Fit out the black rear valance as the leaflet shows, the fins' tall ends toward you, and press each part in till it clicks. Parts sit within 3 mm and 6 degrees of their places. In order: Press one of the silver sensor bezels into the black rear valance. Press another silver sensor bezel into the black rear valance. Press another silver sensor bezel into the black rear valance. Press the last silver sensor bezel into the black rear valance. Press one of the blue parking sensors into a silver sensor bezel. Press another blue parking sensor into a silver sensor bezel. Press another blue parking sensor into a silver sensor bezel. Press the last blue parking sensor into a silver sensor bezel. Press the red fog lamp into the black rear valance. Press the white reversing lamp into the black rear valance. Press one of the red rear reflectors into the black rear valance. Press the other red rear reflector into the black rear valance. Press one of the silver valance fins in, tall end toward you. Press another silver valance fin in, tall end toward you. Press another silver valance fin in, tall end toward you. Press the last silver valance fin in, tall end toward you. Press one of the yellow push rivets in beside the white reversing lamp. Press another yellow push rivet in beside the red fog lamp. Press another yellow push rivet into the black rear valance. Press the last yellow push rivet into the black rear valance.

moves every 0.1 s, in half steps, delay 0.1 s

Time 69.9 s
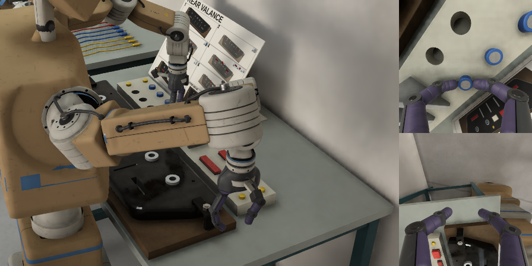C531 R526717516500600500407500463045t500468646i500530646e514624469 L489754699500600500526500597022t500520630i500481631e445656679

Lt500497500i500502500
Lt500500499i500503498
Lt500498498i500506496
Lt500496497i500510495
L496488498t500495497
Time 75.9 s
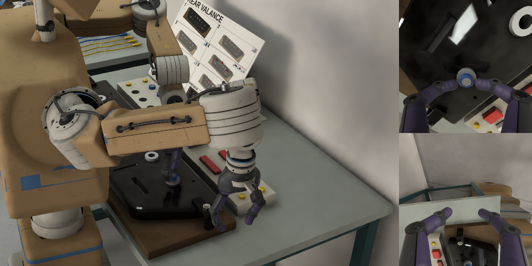C531 R526717516500600500407500463045t500468646i500530646e515624469 L489741590500600499527501596031t500525630i500478630e471647634

L494512489
L496516501
L496518501
L494516499t500500503
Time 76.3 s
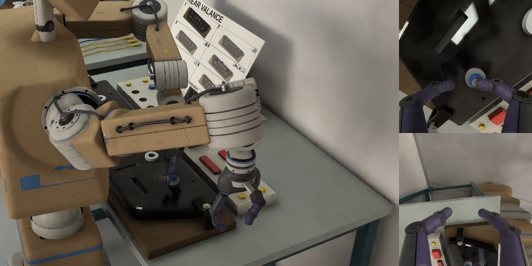C531 R526717516500600500407500463045t500468646i500530646e515623469 L488743588501600500526500596033t500525627i500475630e471649633

hold
Lt500501506
Lt500501506
L495508496t500501507
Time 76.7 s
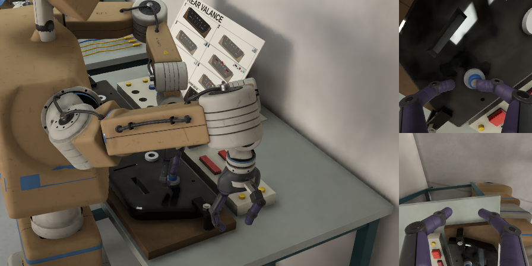C531 R526717516500600500407500463045t500468646i500530646e515624469 L488743588501600500526499596033t500525626i500475630e471649632

L495494496t500501507
L495480504t500502505
L495482536t500499500i500504499
L492488573t500499498i500501500e484486569
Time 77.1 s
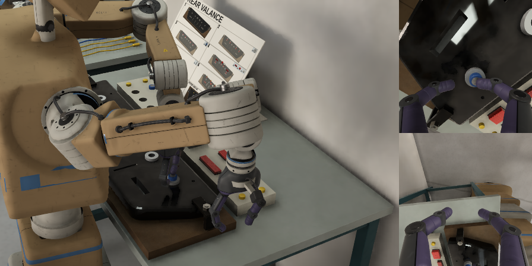C531 R526717516500600500407500463045t500468646i500530646e515624469 L488741588501600500526500596033t500525632i500475630e471648633

L491496599t500499498e477486587
L492498610e469488590
L492498613
L492496610
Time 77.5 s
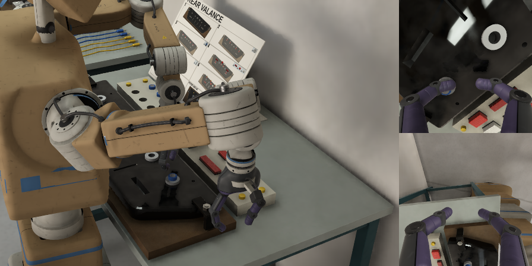C531 R526717516500600500407500463045t500468646i500530646e514624469 L487740606501600499526501596031t500524630i500477630e466645650

L492500610
L492500613
L492498613
L492498610503500500500e452490556
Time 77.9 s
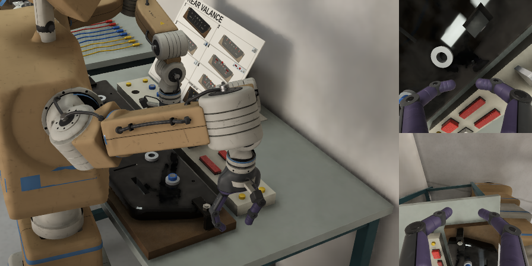C531 R526717516500600500407500463045t500468646i500530646e514624469 L486740630500600499526501596031t500524630i500477630e456644667

L492498613e453492547
L492500610e455494540
L493500612e456496538
L492498613
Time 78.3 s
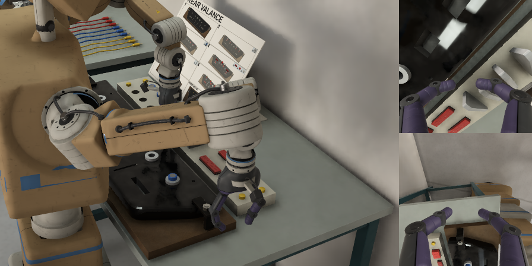C531 R526717516500600500407500463045t500468646i500530646e514624469 L485740653500600499527501596031t500524630i500477630e446642678

L493498612
L492498610
L493498612502498499500
L492498610e484516512
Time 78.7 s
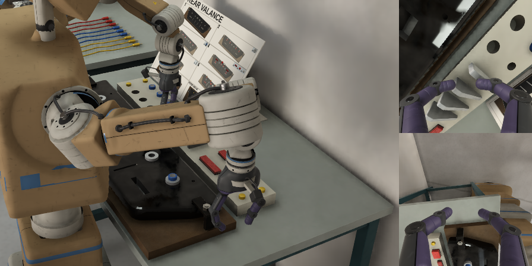C531 R526717516500600500407500463045t500468646i500530646e514624469 L483741679500600499526501596031t500524630i500477630e436643685

L492500608e495528506
L491504609
L495518601
L496530585
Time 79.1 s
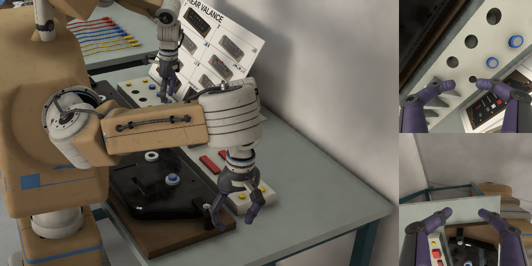C531 R526717516500600500407500463045t500468646i500530646e514623469 L482741699500600499526501597031t500524630i500477630e435647686

L498538554
L499536526
L499522506
hold
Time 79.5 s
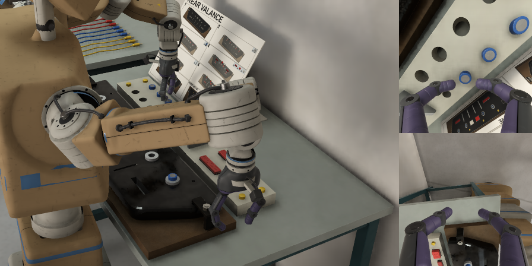C531 R526717516500600500407500463045t500468646i500530646e514624469 L481749712500600499526501597031t500524630i500477630e441655682

hold
hold
hold
hold
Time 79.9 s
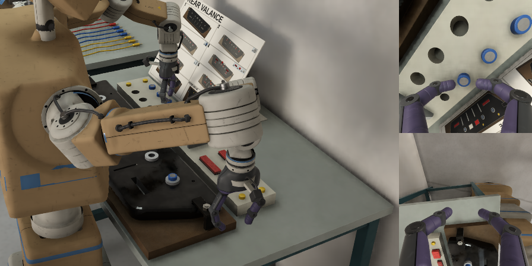C531 R526717516500600500407500463045t500468646i500530646e514623469 L482750713500600500526500597031t500524630i500477630e441655682

L498496494
L497496492
L497496492
hold
hold
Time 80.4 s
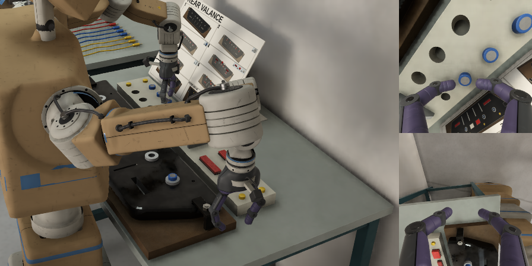C531 R526717516500600500407500463045t500468646i500530646e514624469 L482750712500600500526500597031t500524630i500477630e441655682

L496508495501500502500
L496518495t500496500i500505500
L498516497
L498510497t500496500
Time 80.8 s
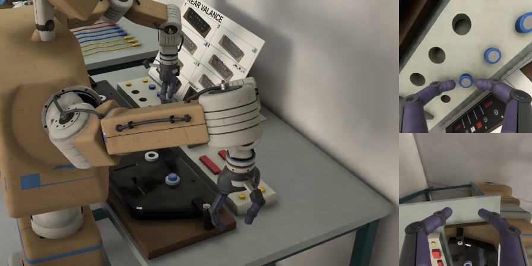C531 R526717516500600500407500463045t500468646i500530646e514624469 L482752712500600500526500597030t500524630i500477630e442657681

Lt500497500i500505500
Lt500497500i500505500
Lt500497500i500502500
Lt500500499i500502499
Lt500498497i500506496
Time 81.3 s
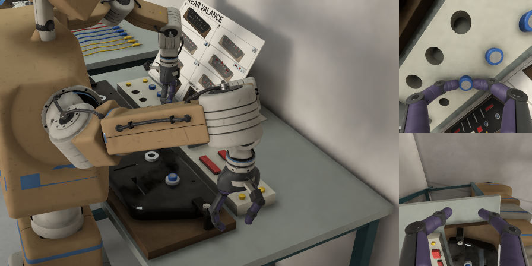C531 R526717516500600500407500463045t500468646i500530646e514623469 L482754712500600500526500597020t500519630i500483631e442658680

L496496498t500496497i500510495
L496488498i500509496
L495476496t500494498i500509497
L496460498i500509496
L496448495t500493498i500510496
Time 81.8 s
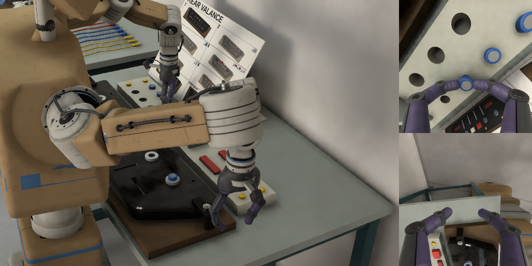C531 R526717516500600500407500463045t500468646i500530646e514624469 L482751712500600500526500597018t500519629i500484630e442656681

L497432485
L495428466
L491438437
L489456411
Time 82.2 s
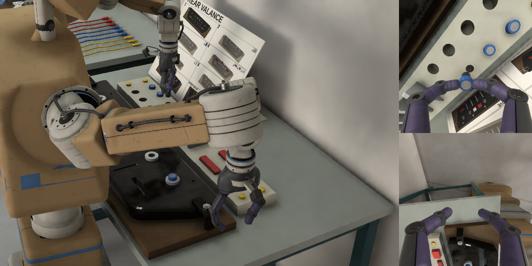C531 R526717516500600500407500463045t500468646i500530646e514623469 L481738708500600501526499597018t500518630i500484631e437647685

L487474395
L488488392
L488496390
L488498390e512496493
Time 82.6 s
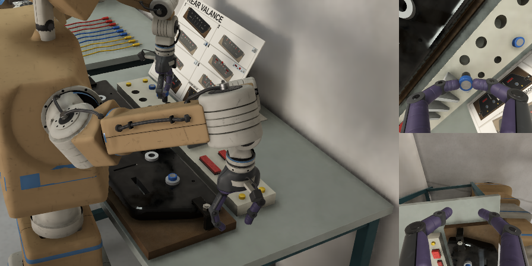C531 R526717516500600500407500463045t500468646i500530646e514624469 L480734687500600501526499597018t500518630i500484631e430643688

L488498387e522494489
L488498387e529496486
L488498390e536498481
L488500392496500501500
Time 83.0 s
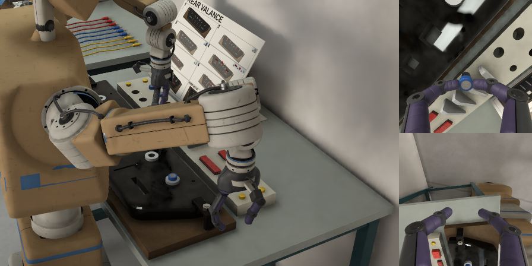C531 R526717516500600500407500463045t500468646i500530646e514623469 L478734665500600501526499597018t500518630i500484631e433642686

L490498393e549494466
L489498391e556486458
L488498392e560490450
L489500391
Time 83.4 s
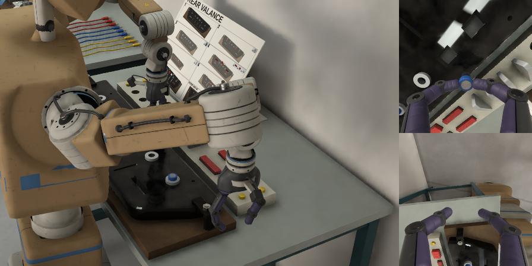C531 R526717516500600500407500463045t500468646i500530646e515623469 L475734640500600500526500597018t500518630i500484631e446640677

L490502398
L488506407
L491510434
L494514458
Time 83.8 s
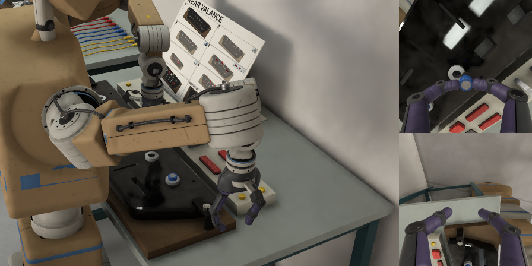C531 R526717516500600500407500463045t500468646i500530646e515623469 L474735622500600500526500597018t500518630i500484631e455641668

L496508481
L498502494
hold
hold
hold
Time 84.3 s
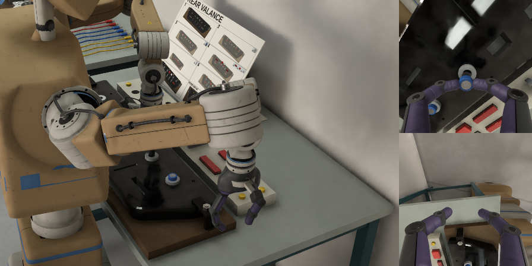C531 R526717516500600500407500463045t500468646i500530646e515623469 L474737619500600499526501597018t500518630i500484631e459644663

hold
L497498502
L496498505
hold
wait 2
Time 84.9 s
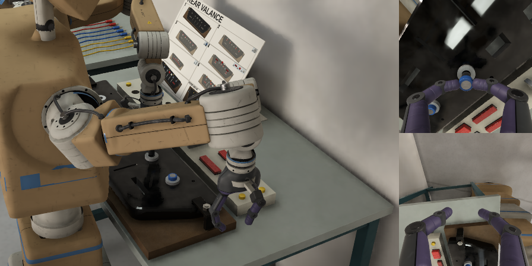C531 R526717516500600500407500463045t500468646i500530646e515623469 L474737619500600499526501597018t500518630i500484631e458644664

L498500501
L498504501
L497508500
L497508500
hold
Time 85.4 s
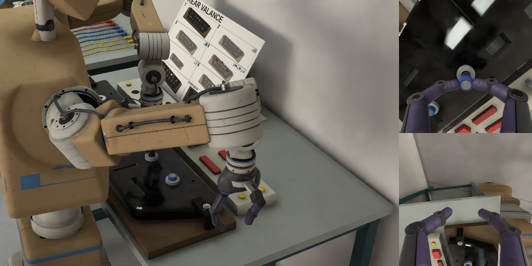C531 R526717516500600500407500463045t500468646i500530646e515623469 L474738619500600499526501597018t500518630i500484631e458644664

hold
Lt500494497i500511494
hold
L497500500
L497508500
L497516500
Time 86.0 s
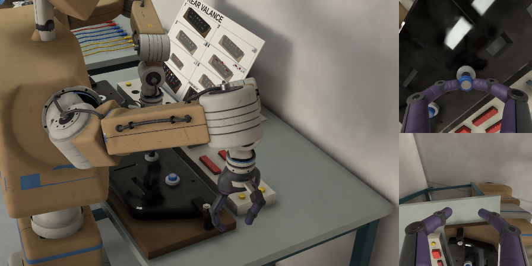C531 R526717516500600500407500463045t500468646i500530646e515623469 L474739619500600499526501597018t500518630i500484630e459645664

L498518501
L498516501t500496498i500508496
L498510501t500499500i500503499
Lt500501500i500499500
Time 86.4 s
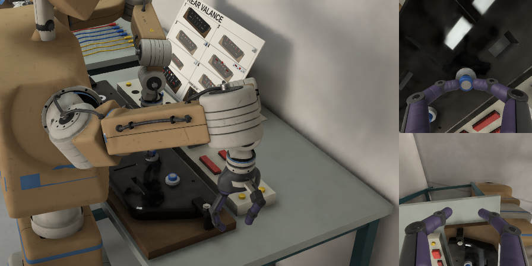C531 R526717516500600500407500463045t500468646i500530646e515623469 L474743619500600499526501597018t500518630i500484630e459648664

L497488500t500503500i500497500
L496474498t500505500i500495500
L493478483t500507500i500492500
L487492470t500504500i500494500e515490474
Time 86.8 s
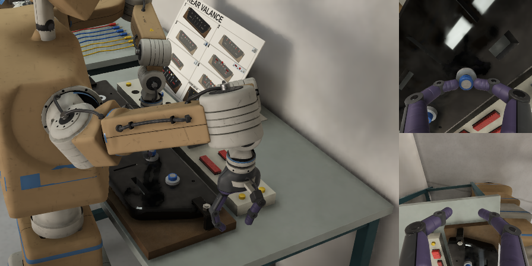C531 R526717516500600500407500463045t500468646i500530646e515623469 L474742619500600499526501597024t500522630i500481631e459647664

L490506473t500501500e515502477
L494512489
L497516500
L497518500
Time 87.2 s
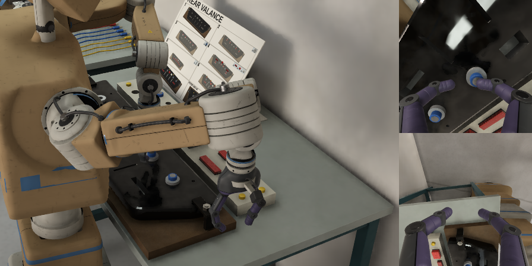C531 R526717516500600500407500463045t500468646i500530646e514624469 L473742615500600500526500597033t500525629i500475631e461647660

L496516498
hold
Lt500501505
hold
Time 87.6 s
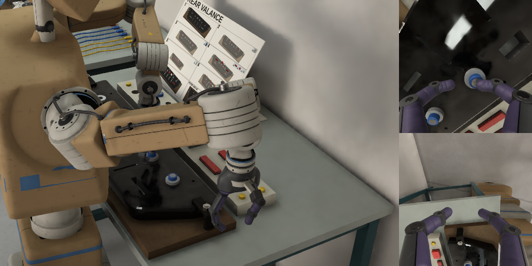C531 R526717516500600500407500463045t500468646i500530646e514624469 L473743615500600501526499597033t500525627i500475631e462648659

L495508496t500501506
L495492496t500501507
L495476496
L497472500
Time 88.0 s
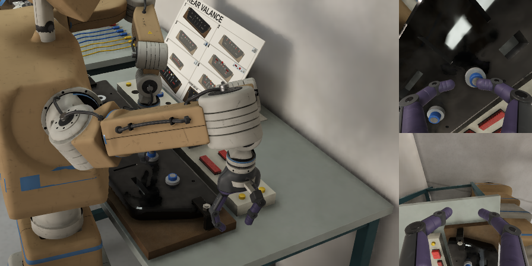C531 R526717516500600500407500463045t500468646i500530646e514624469 L473741615500600500526500597034t500525632i500475631e462647659

L497476500t500500499
L497486500t500499497
hold
Lt500500498
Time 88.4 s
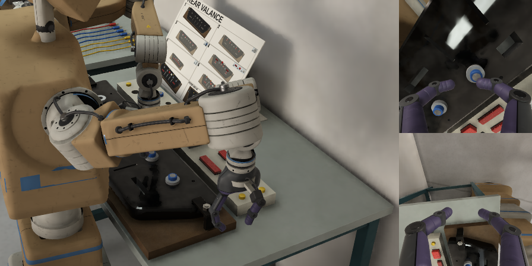C531 R526717516500600500407500463045t500468646i500530646e514624469 L473738614500600499526501597033t500525631i500475631e461644660

hold
hold
B500506502
B500517504
B500529507
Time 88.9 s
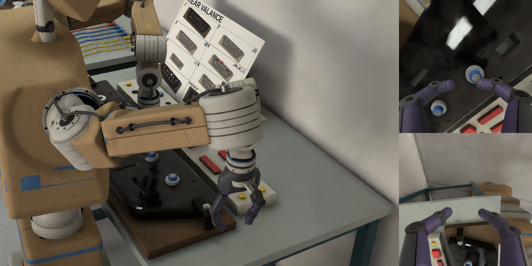C531 R526717517500600500407500463045t500468646i500530646e514624470 L472738615500600500525500597033t500525630i500475631e460644661

B499541511
B499551514
B499559516
B499565517
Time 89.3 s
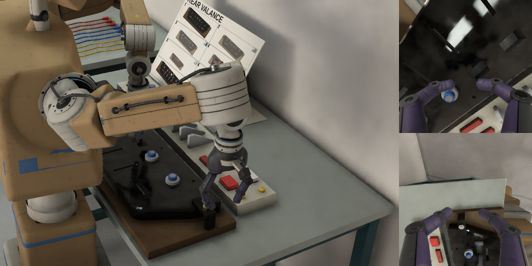C531 R520717538500600500408500460045t500468646i500530646e511623487 L463738634500600499522501598033t500525630i500475631e451644677

B499569518
B499568518
B498565518
B498562517
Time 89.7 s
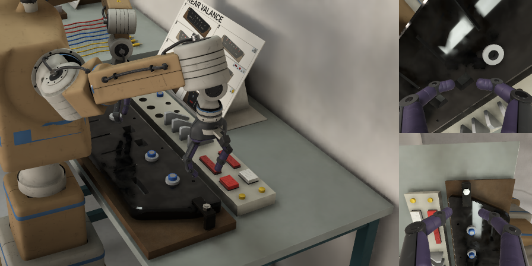C531 R509717569500600500410500456045t500468646i500530646e503624516 L448738662500600499517501599033t500525630i500475631e434644703

B499554514
B500544511
B500535509
B499521506
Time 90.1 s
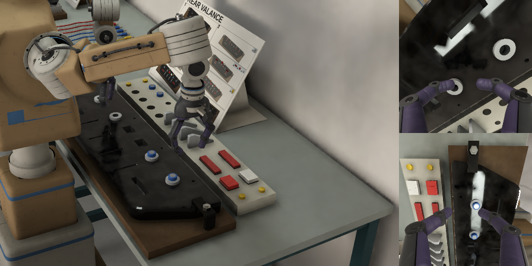C531 R500717594500600500412500452045t500468646i500530646e495624544 L434738684500600499513501599033t500525630i500475631e417644728

hold
hold
hold
hold
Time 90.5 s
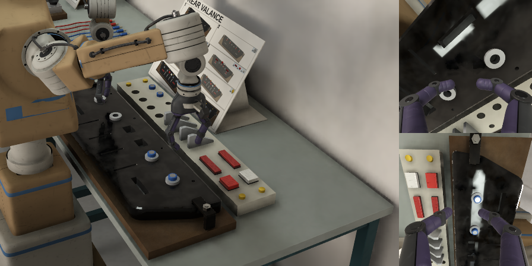C531 R499717595500600500413500451045t500468646i500530646e494624546 L433738685500600499513501599033t500525630i500475631e415644729

hold
hold
hold
hold
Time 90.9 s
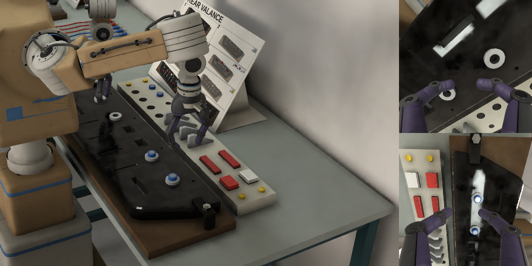C531 R499717595500600500413500451045t500468646i500530646e494624547 L433738686500600499513501599033t500525630i500475631e415644729

L516502518500502500500t500499500i500501500
L537508537
L558514559500504500500
L572516571502508499500
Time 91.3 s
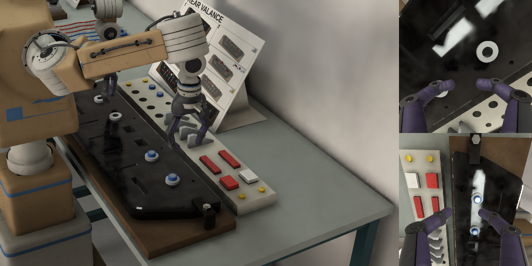C531 R499717595500600500413500451045t500468646i500530646e494624546 L438739690499600499514501599032t500525630i500476631e414645731

L579518581502510499500
L581518579500508497500
L582518581500508497500
L580518578500508497500e529510466
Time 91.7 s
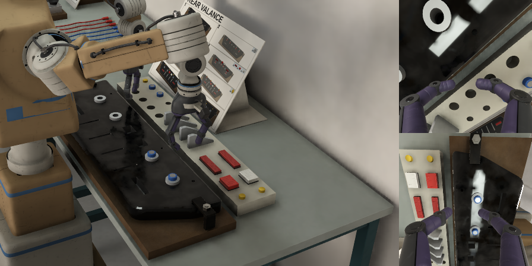C531 R499717595500600500413500451045t500468646i500530646e494624546 L455744706499600499520501598032t500524630i500476631e414647731

L577518575503508498500
L574518570503508498500
L554516552
L537514537
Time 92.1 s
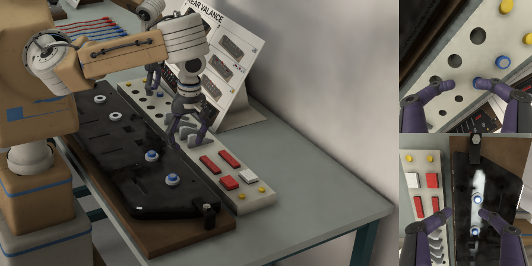C531 R499717595500600500413500451045t500468646i500530646e494624546 L470748721498600499525501597032t500524630i500476631e421651722

L519506519502502496500
hold
hold
hold
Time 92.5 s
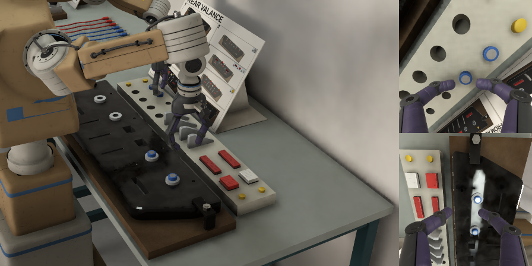C531 R499717595500600500413500451045t500468646i500530646e494624546 L475750725500600500526500597032t500524630i500476631e424656715

hold
hold
L492498499
hold
hold
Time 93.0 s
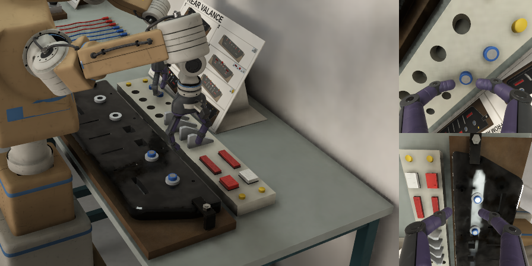C531 R499717595500600500413500451045t500468646i500530646e494624546 L474750725500600500526500597032t500524630i500476631e424655716

hold
L493508500
L493520500t500496500i500505500
L496520501
L496510501t500496500i500505500
